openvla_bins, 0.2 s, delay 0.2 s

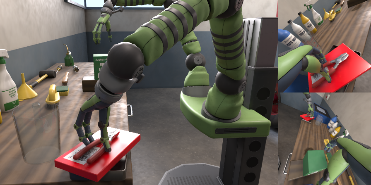R -197 -295 1315, 0 96 29, -40 27 -88, 118, tips 15 -27 141, 23 109 144, 6 110 144. L -102 136 610, 4 96 26, 85 10 -52, 47, tips 14 -17 147, 23 -79 144, 6 -79 144. Camera 374, 0 -96 -29

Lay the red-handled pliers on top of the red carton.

128 128 128 128 128 128 255 128 128 128 128 128 128 128 128 128 128 128 128 128 128 128 117 128 131 128 128 125 128 128 125 128
